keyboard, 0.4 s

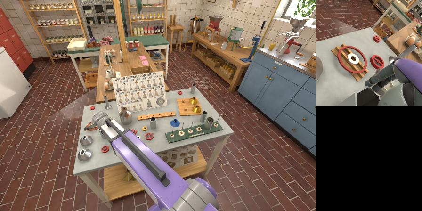R -376 750 598, 0 100 0, -49 0 87, 62, tips 15 9 122, 24 86 123, 6 86 123, -9 31 78, -18 32 70. Base. Camera 833, 0 67 74, 100 0 0

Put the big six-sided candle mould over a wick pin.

> f2 x6 thumb 0 5 0 index 0 -3 0 middle 0 -5 0
